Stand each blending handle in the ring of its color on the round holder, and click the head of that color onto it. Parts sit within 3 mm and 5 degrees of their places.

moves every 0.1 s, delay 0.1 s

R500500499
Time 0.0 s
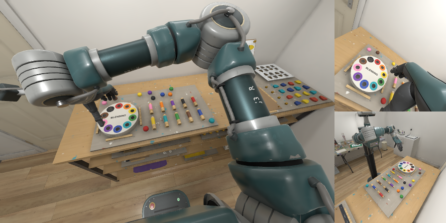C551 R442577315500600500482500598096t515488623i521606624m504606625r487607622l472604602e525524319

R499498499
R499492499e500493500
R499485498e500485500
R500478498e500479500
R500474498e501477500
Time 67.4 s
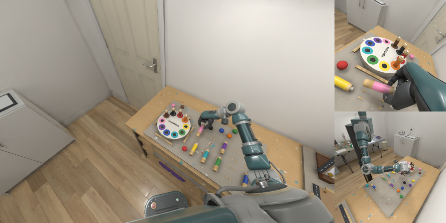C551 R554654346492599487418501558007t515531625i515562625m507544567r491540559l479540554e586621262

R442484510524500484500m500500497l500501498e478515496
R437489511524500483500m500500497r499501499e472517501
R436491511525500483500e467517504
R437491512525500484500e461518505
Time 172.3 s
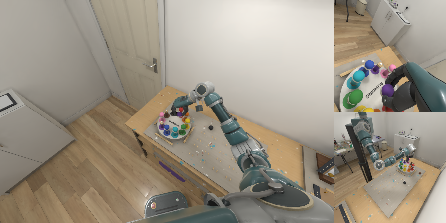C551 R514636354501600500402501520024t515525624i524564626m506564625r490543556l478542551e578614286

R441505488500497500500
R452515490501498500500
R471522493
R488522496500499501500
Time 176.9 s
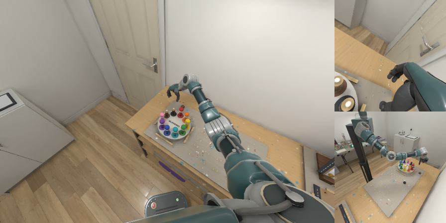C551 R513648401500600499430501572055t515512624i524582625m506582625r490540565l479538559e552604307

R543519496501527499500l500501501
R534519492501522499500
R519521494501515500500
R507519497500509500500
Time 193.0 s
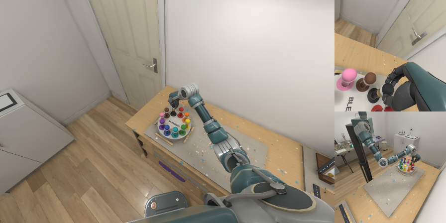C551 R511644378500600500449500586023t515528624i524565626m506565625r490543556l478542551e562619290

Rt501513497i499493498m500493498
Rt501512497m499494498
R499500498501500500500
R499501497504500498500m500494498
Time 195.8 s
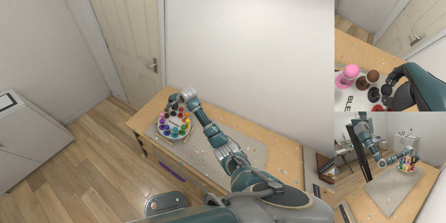C551 R510643378504600507449496586032t515523625i524569626m506570625r490542556l478541551e563620288

R499451499t500489500i500512500m500512500
R499448499r500499506l501499505
R499452499
R499463498r500499505l500500503
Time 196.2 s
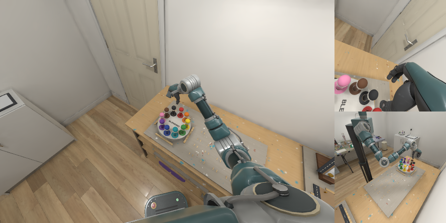C551 R510623378504600508449495586054t515513625i524581626m506581625r490541563l479540557e563615295

R499475498r500500502l500500502
R499487498r500500502
hold
Rl501500501
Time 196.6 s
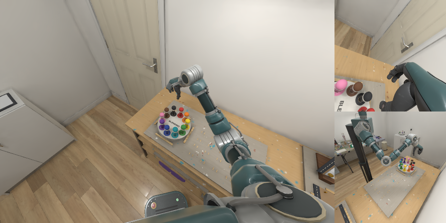C551 R510616378504600507449496586055t515512625i524581626m506582625r490540566l478540558e562612298

R499500499
hold
Rl500499501
hold
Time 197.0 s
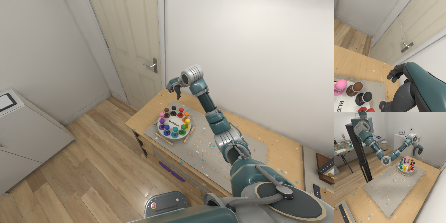C551 R510617378504600507449496586055t515512625i524581626m506582625r490540566l479540559e562612298

R499500499
hold
hold
hold
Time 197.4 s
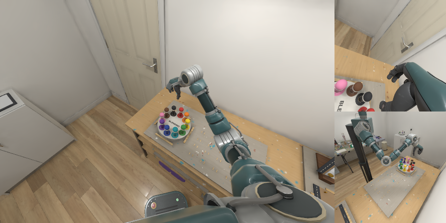C551 R510617378504600507449496586055t515512625i524581626m506582625r490540566l478539560e562612298

done
